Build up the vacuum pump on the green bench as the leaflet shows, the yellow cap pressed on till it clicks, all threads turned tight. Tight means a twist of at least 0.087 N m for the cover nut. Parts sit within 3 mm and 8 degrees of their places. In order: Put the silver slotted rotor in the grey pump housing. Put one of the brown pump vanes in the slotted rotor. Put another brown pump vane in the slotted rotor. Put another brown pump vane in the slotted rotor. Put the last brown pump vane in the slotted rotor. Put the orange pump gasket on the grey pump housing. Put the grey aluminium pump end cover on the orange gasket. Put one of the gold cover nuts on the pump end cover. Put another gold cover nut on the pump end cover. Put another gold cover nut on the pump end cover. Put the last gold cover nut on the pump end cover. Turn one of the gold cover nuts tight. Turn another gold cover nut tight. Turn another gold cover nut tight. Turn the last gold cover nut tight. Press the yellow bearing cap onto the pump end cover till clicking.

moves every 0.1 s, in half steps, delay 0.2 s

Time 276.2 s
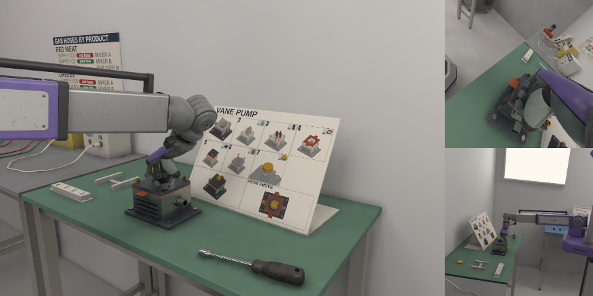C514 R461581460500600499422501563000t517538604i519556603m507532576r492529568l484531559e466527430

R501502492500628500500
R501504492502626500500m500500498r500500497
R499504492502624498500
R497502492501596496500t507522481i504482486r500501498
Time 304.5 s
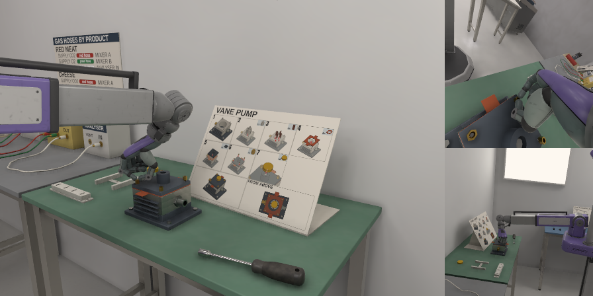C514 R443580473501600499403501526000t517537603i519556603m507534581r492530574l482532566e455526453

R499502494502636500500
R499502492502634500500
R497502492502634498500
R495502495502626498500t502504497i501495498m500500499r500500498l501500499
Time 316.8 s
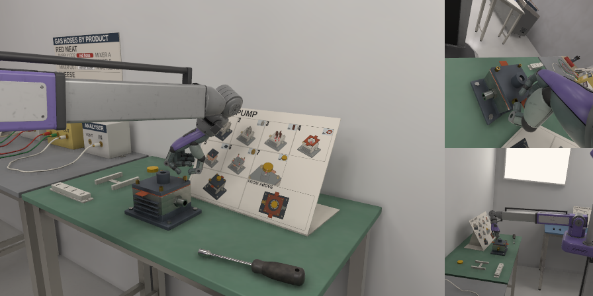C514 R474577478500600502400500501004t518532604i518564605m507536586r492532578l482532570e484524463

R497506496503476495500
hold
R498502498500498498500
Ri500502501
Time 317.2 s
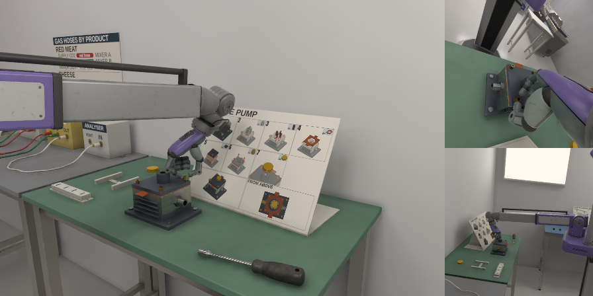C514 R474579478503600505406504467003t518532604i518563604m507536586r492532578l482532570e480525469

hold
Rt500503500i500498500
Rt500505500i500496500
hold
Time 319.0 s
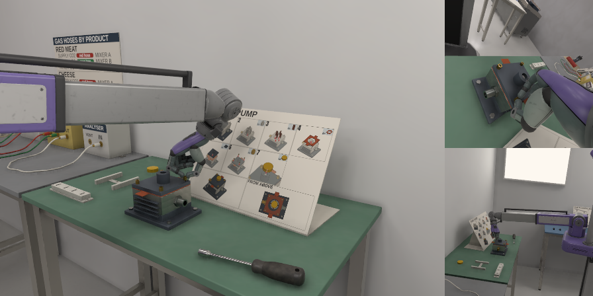C514 R474580478500600500402500518000t518538604i519556603m507533577r492529571l483531562e484527459

R501502496502624500500t501516489i503485489m500500498r500500497l500500499
R499502494502624500500
R499504494502624498500
R497504494500624500500t502517488i503484488m500500499r500500497
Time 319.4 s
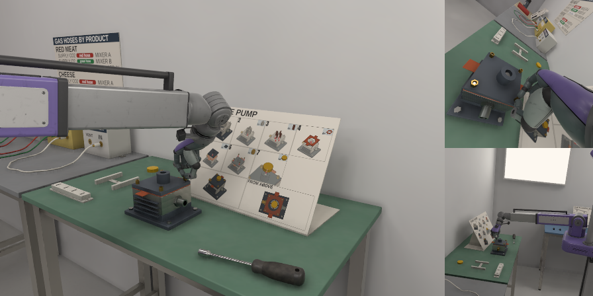C514 R475580478500600500445500584000t518538604i520556603m507533575r492529569l483531561e474526440

R497504494497622507500
R497504496492622515500
R497504496485622524500
R497504496479624525500t502518487i504483487m500499499r499500497l501500500
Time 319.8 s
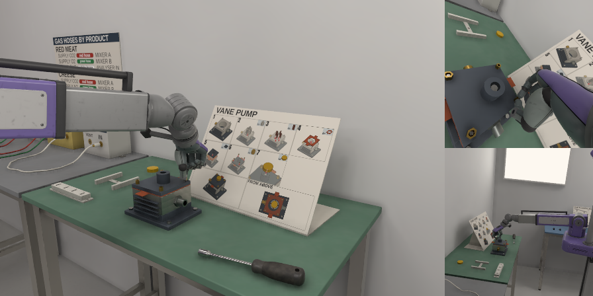C514 R475580477498600499523501597000t518538604i520556603m507533574r492529567l483531560e455526432

R498504498477624520500
R496504499475622508500
R496504499473622498500t502519486m500500499l501500500
R494504499475620492500
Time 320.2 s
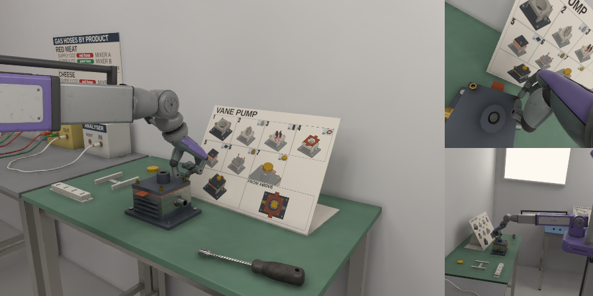C514 R474580476480598496584519551000t518538604i519555603m507533573r492529566l483530559e447523442

R494504501477622483500
R494504501482622474500
R492504501489622467500
R494504503493622469500
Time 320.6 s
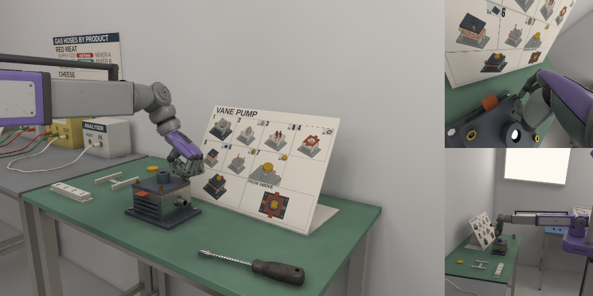C514 R473579476481598497595518473000t518538604i519555603m507533572r492529565l483530558e442522461

R496506503495622480500t502519485
R498506502501622492500
R498506502509622495500t502520484i504482485m500500499r500500498l501501500
R498506500512602496500
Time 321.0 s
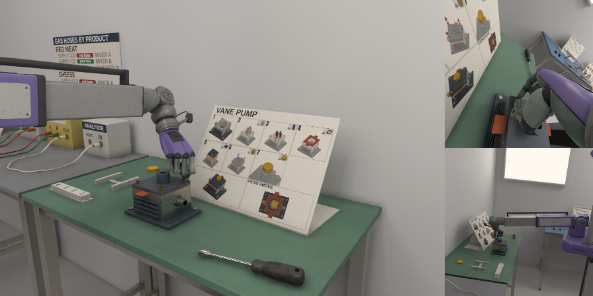C514 R473579477499600500547501412000t518538604i519556603m507533572r492529565l483530558e444526478

R500504500508562497500t503521483i505481485
R500504498504524499500
hold
hold
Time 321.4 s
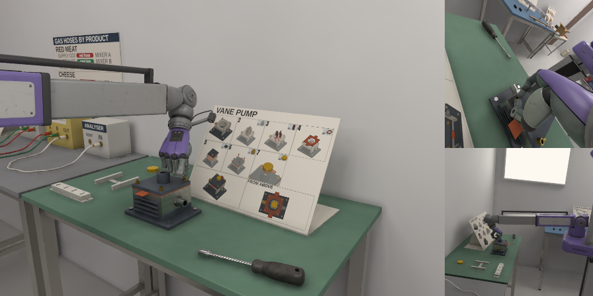C514 R473579477504600505485506401000t518538604i520556603m507533571r492529565l483531558e458525482

Rt502519487i504484488m500500499l501500500
R500506498500498500500t500508495i501493496r500500499l501500500
Rt500499500i500501500m500500501r500500501l500500501
R500506498498490500500m500500501r500500501l500500501
R502504498492454503500t500499500r499500500
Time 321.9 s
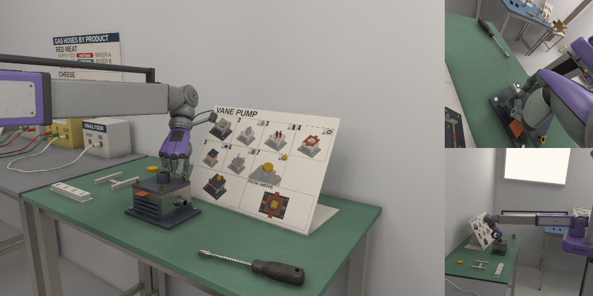C514 R473579477504600506483507402000t518538604i519556603m507533571r492529564l483531557e458525482

R502504498487412506500t500498500i500502501r500500499
R501502496489386506500t500496502i499503502
R501502496495378507500t499492501i498508503m500501503r500500503l500500502
R503498495502376516500t499495500i498509503m500500506r499501505l500500505
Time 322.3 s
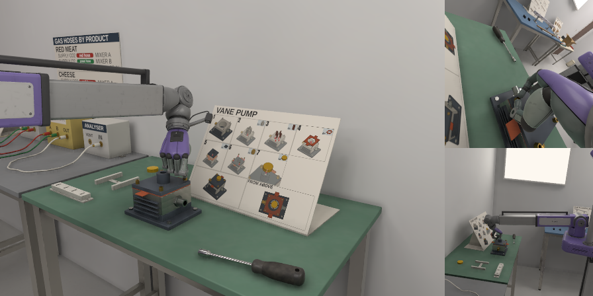C514 R473580477501600502510502401000t518537604i519557602m507533572r492529565l482531558e453526482

R503494495504376526500t500498499i499508502m500501505r499501506l500501509
R505490495508378529500t500501499i500502500m499500507l500501505
R505492495516378526500t500501500i500499500m499500507r500501503
R505494495521380517500i500497499m499501506r500501503l501501502
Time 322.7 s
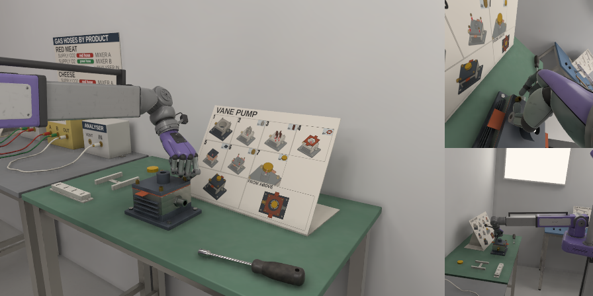C514 R473580477489599498578507437004t518530604i518566605m507533576r492530570l482531562e442525471

R505496495526378510500m500501503r500501503l501501503
R501498496527380502500m500501502r500501503
R501498496528380496500t496496501m500501502r500500502l500501502
R500500498528378482500r500500502l500501502
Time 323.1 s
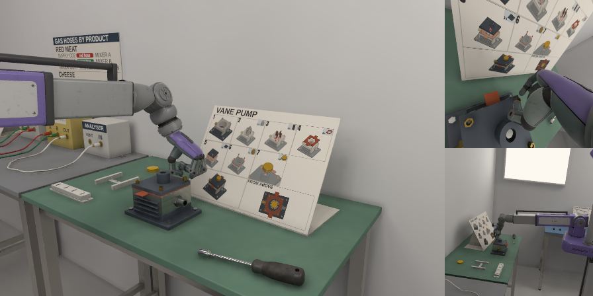C514 R474579477478597495597522513000t520535603i518564605m506534583r491531574l482532566e444522452

R502502498526378472500t500499500m500501502
R500502498520380473500m500501502r500500501
R502500500514380482500m500502502l500500501
R502500502509376491500
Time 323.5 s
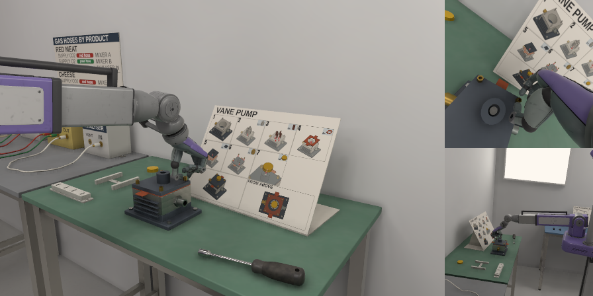C514 R474580477491599496558509581003t517531604i518564605m506534585r492531577l482533568e449525435

R502498502506378499500
R500496502504378501500l500500501
R500496502502376502500
R500498502500376502500
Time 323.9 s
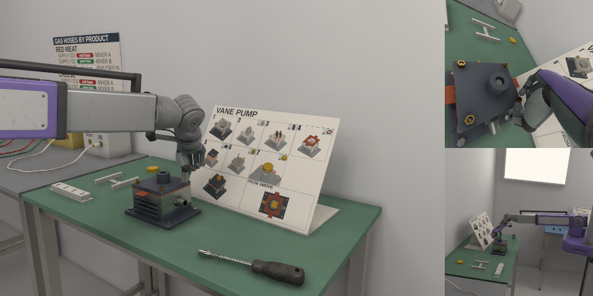C514 R474581477501600499484501599004t518531604i518564605m506536587r492531578l482533569e463527434

R500498500498378502500
R498496500498378502500l500500501
R496496501498378502500
R496496501501378496500
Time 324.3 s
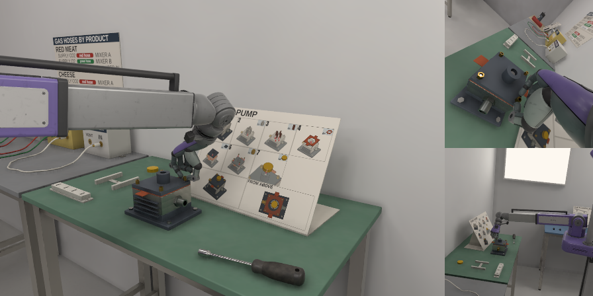C514 R474581478501600501418501557004t518531604i518564605m506536587r492531578l482533569e480527448

R496496499505384489500
R495500495505422491500
R495504493501462494500i500503502
Ri499504502
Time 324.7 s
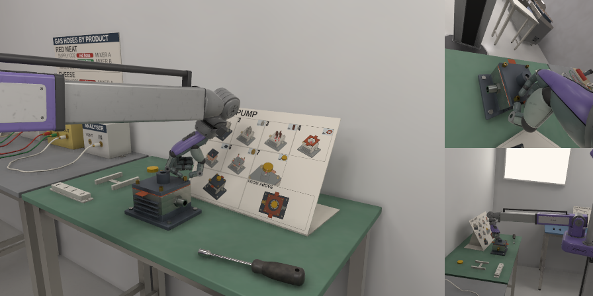C514 R474580479502600504402503482002t518531604i519561603m506536587r492531578l482532570e482526467

hold
Ri499504502
Rt500503500i501497500
Rt500505500i501496499
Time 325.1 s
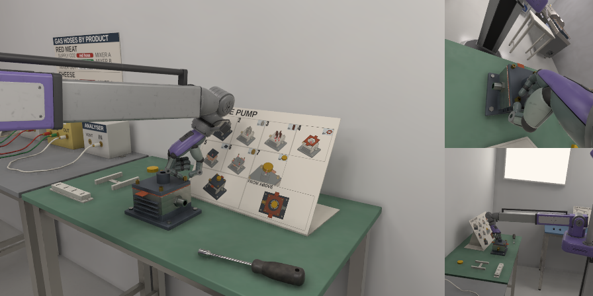C514 R474580478503600505406504466003t518531604i518563604m506536587r492531578l482532570e480526470

Ri501495499
Rt499504500i500495499
Rt500502500i500496499
Rt500502500i500501500
Rt501502498i501496498l501500500
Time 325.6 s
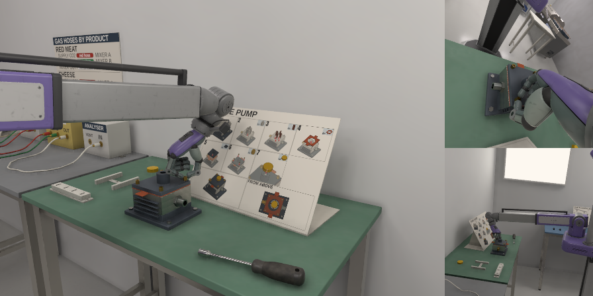C514 R474580478503600505406505466000t517536604i519558604m506536586r492531578l482532570e480526470

Rm500500498r500499498l501499499
R498502498498524502500t500502498i501495498m500499497r500499497l501499498
R502502500495568507500t500503499i501495498m500499497r500499496
R504502499493604509500t500503498l501500498
R504502499497620507500i500496498
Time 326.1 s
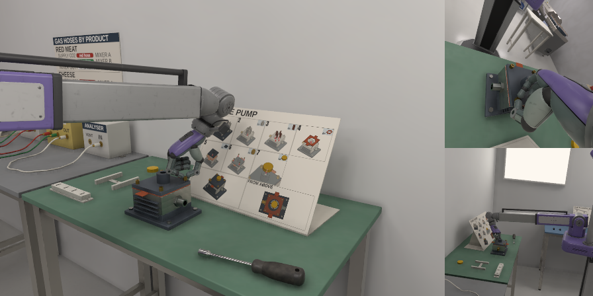C514 R474580478503600504403503475000t518537604i520556603m506535584r492531576l482532568e480526469

R504502497500624502500m500500499
R501502496502624500500
R501502496502624500500
R501502496502624500500
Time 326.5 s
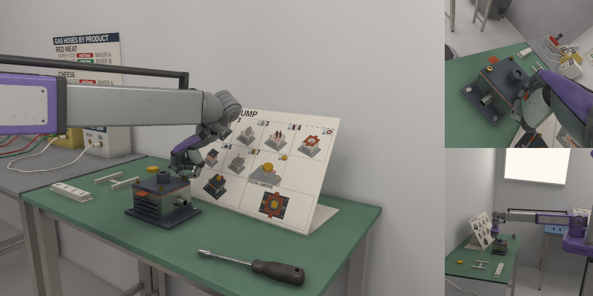C514 R474580478500600500413500549000t519537604i519556603m506535583r492530575l482532567e483527453

R499502496502624500500
R499504494502624498500
R499504494500624500500
R499504494497624507500
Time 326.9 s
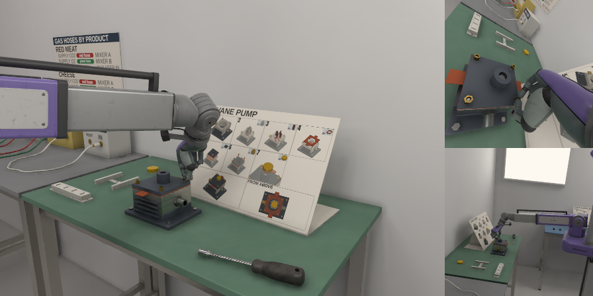C514 R475580477500600500474500597000t518537604i519556603m507535582r492530574l482532567e470527436

R499504496492622515500
R499504496485622524500
R499504496479622525500
R497504496476624518500
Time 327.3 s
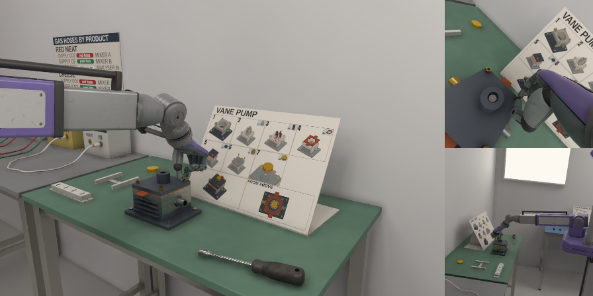C514 R475580477492600498551506586000t518537604i519556602m507535582r492530574l482532567e452526433

R498504498475622506500
R496502499473622498500
R496502499475622492500
R494502501477622483500
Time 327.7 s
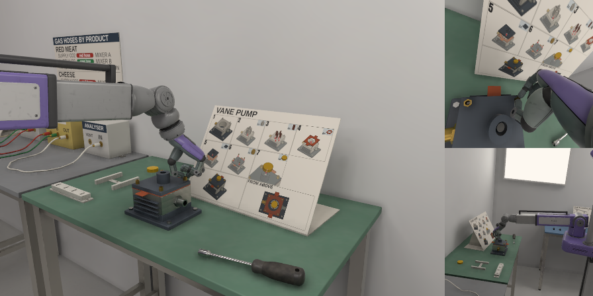C514 R474580476478598496595522522000t518537604i519556602m507535582r492530574l482532567e445522446

R494504501482622474500
R494504501489624467500
R494504501491624469500
R496504503493624481500
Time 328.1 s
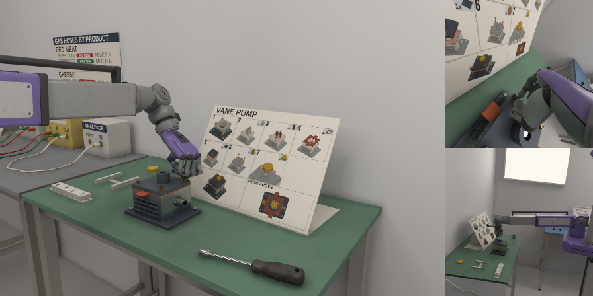C514 R473580476488599499582510444000t518538603i519556603m507535582r492530574l482532567e441524466

R498504502501624492500
R498504502511622494500t499503498m500500499r500500498
R498504500514600496500
R500504498508556499500t499505497i501494498m500499498l501500499
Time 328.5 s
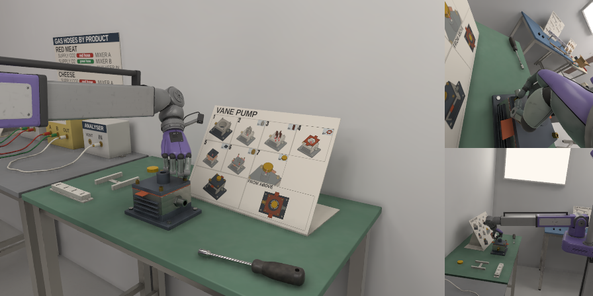C514 R473580477501600502517502401000t518538603i519556603m507535582r492530574l482532567e449527481

R500504498
Rt499506496i501493497r500499497l501500499
hold
Rt500506497i501494498m500500499r500500498
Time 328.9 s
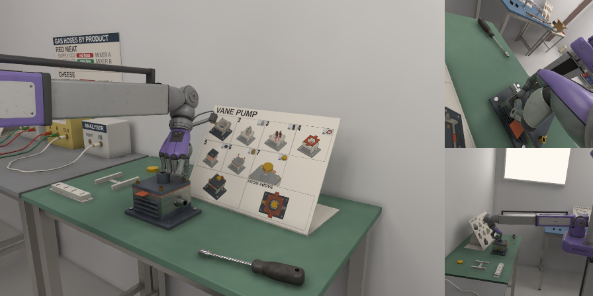C514 R473580477504600506483506402000t518538604i519556603m507534581r492530573l483531565e458525482

Rt500502499i500498499r500501500
R500504498500498500500t500499500i500501500m500500501r500501501l500500501
Rm500500501r500500501
R500504498500490500500t500498500i500501501
R500504498492454503500i500502501
R502502498487412506500t500496502i499504502
R501502496489386506500t500494501i498508502m500501502r500500501l500501502
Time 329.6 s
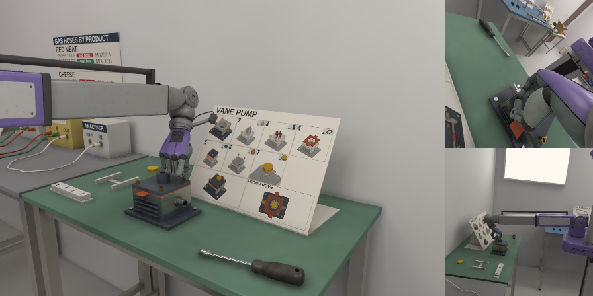C514 R473580477503600505485506401000t518537603i520556602m507534581r492530573l482531565e458526482

R501498496495380505500t499496501i498508503m500501503r499501503
R501496494502376516500t499499499i498507502l500501504
R503490495506376525500i500501500m500501503r499501503
R507490495511376531500m500501503
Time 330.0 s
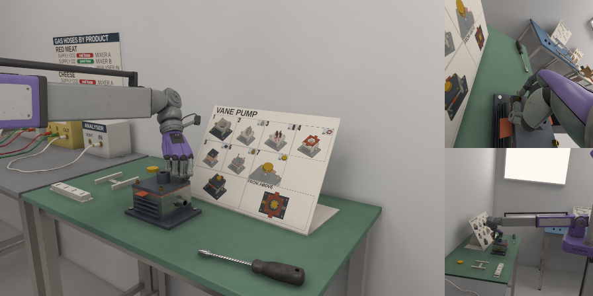C514 R473581477497600499547501412003t518531605i518563604m507535583r492530575l482532567e445527478

R505492495516378526500l500500502
R505494495521378517500
R503496495525380508500i500499500
R503498495529380502500
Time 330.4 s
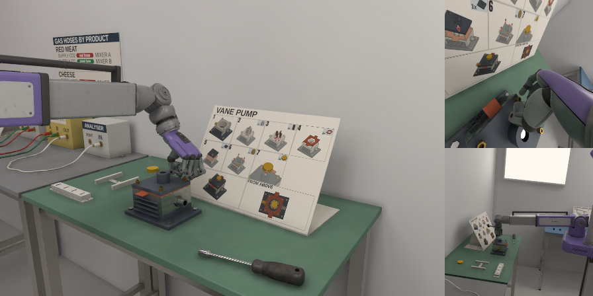C514 R473580477480598496595518473003t517532604i518565605m507536586r491531578l482532569e442523461

R501500494528380496500t497496502
R499500496526380482500
R500500500524378472500
R500500500520380473500
